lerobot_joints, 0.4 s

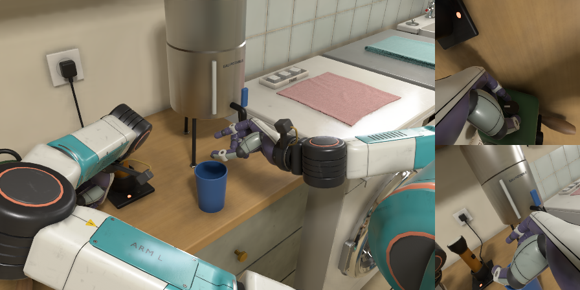R joints 115 3 -90 107 -155 56 -24, 490 313 169, 6 93 -36, 99 -2 11, 26, tips 15 17 122, 15 78 123, 7 37 87, -8 31 78, -18 32 70. L joints 7 115 -3 102 80 -99 -5, 357 601 61, -74 56 -38, -57 -22 79, 12, tips 15 -26 122, 15 -69 123, 7 -36 87, -8 -32 78, -19 -33 70. Torso joints 197. Camera -166 275 581, 84 5 -53, 6 -100 0
{"right_j1.pos": 114.5, "right_j2.pos": 3.1, "right_j3.pos": -89.5, "right_j4.pos": 107.4, "right_j5.pos": -154.9, "right_j6.pos": 55.9, "right_j7.pos": -23.9, "right_grip.pos": 28, "right_thumb_x.pos": 15.3, "right_thumb_y.pos": 16.6, "right_thumb_z.pos": 122.0, "right_index_x.pos": 14.7, "right_index_y.pos": 78.1, "right_index_z.pos": 123.0, "right_middle_x.pos": 6.6, "right_middle_y.pos": 36.6, "right_middle_z.pos": 87.2, "right_ring_x.pos": -8.5, "right_ring_y.pos": 31.2, "right_ring_z.pos": 78.1, "right_little_x.pos": -18.2, "right_little_y.pos": 32.0, "right_little_z.pos": 70.4, "left_j1.pos": 6.6, "left_j2.pos": 114.6, "left_j3.pos": -2.7, "left_j4.pos": 102.1, "left_j5.pos": 80.1, "left_j6.pos": -98.6, "left_j7.pos": -5.4, "left_grip.pos": 13, "left_thumb_x.pos": 15.2, "left_thumb_y.pos": -25.6, "left_thumb_z.pos": 122.2, "left_index_x.pos": 15.4, "left_index_y.pos": -69.2, "left_index_z.pos": 122.8, "left_middle_x.pos": 6.6, "left_middle_y.pos": -36.0, "left_middle_z.pos": 87.2, "left_ring_x.pos": -8.2, "left_ring_y.pos": -31.6, "left_ring_z.pos": 78.3, "left_little_x.pos": -18.5, "left_little_y.pos": -32.6, "left_little_z.pos": 70.4, "t1.pos": 196.8}

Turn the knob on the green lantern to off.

{"right_j1.pos": 114.6, "right_j2.pos": 3.0, "right_j3.pos": -89.5, "right_j4.pos": 107.4, "right_j5.pos": -154.9, "right_j6.pos": 55.9, "right_j7.pos": -23.9, "right_grip.pos": 28, "right_thumb_x.pos": 15.3, "right_thumb_y.pos": 16.7, "right_thumb_z.pos": 122.0, "right_index_x.pos": 14.6, "right_index_y.pos": 77.9, "right_index_z.pos": 123.0, "right_middle_x.pos": 6.8, "right_middle_y.pos": 36.2, "right_middle_z.pos": 86.9, "right_ring_x.pos": -8.6, "right_ring_y.pos": 31.2, "right_ring_z.pos": 77.5, "right_little_x.pos": -17.6, "right_little_y.pos": 32.2, "right_little_z.pos": 70.6, "left_j1.pos": 6.9, "left_j2.pos": 114.4, "left_j3.pos": -3.0, "left_j4.pos": 102.1, "left_j5.pos": 79.9, "left_j6.pos": -98.5, "left_j7.pos": -5.4, "left_grip.pos": 13, "left_thumb_x.pos": 15.3, "left_thumb_y.pos": -24.2, "left_thumb_z.pos": 122.1, "left_index_x.pos": 15.5, "left_index_y.pos": -65.1, "left_index_z.pos": 122.8, "left_middle_x.pos": 6.6, "left_middle_y.pos": -36.1, "left_middle_z.pos": 87.3, "left_ring_x.pos": -8.7, "left_ring_y.pos": -31.4, "left_ring_z.pos": 77.5, "left_little_x.pos": -17.7, "left_little_y.pos": -32.0, "left_little_z.pos": 71.0, "t1.pos": 196.8}
